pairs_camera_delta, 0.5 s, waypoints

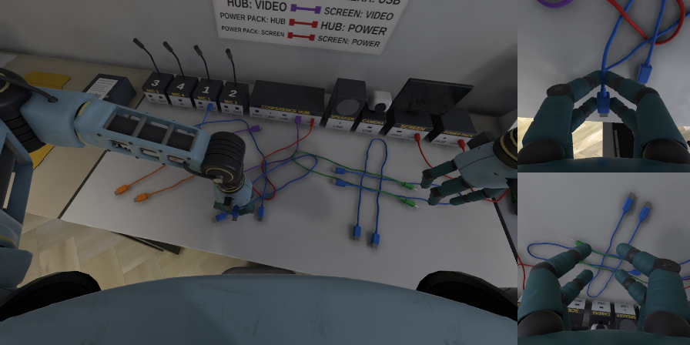R 369 39 413, 0 49 87, -100 0 0, 27, tips 19 -21 131, 19 22 131, -19 22 131, -19 -22 131. L -57 85 538, 1 49 87, 99 10 -7, 0, tips 18 4 131, 19 -6 132, -19 -13 130, -19 12 130. Base. Head 0 60. Camera 569, 0 -50 -87

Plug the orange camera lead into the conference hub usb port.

R: position x=+0 y=+0 z=+0 rotation rx=+0.0 ry=+0.1 rz=-0.1 thumb thumb_x=+0 thumb_y=+0 thumb_z=+0 index index_x=+0 index_y=+0 index_z=+0 middle middle_x=+0 middle_y=+0 middle_z=+0 ring ring_x=+0 ring_y=+0 ring_z=+0 | L: position x=-84 y=+3 z=+30 rotation rx=+0.1 ry=+22.0 rz=+38.9 thumb thumb_x=+0 thumb_y=-32 thumb_z=-25 index index_x=+0 index_y=+47 index_z=-45 middle middle_x=+0 middle_y=+43 middle_z=-36 ring ring_x=+0 ring_y=-44 ring_z=-36 | base forward=+0 left=+0 turn_left=+0.0 | head pan=+0.0 tilt=-0.1
